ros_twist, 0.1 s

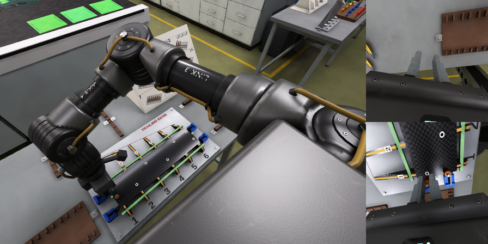R 409 24 934, -1 0 -100, -100 -7 1, 11. L 371 448 973, 0 0 -100, -29 -96 0, 26. Base. Camera 108 -48 1518, 48 -39 -79, -63 -78 0

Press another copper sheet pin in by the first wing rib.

right_twist: {linear: {x: -0.003, y: 0.005, z: -0.014}, angular: {x: 0.00, y: 0.00, z: 0.00}}
right_gripper: {position: 0.000}
left_twist: {linear: {x: 0.000, y: 0.000, z: 0.000}, angular: {x: 0.00, y: 0.00, z: 0.00}}
left_gripper: {position: 0.026}
cmd_vel: {linear: {x: 0.000, y: 0.000}, angular: {z: 0.00}}
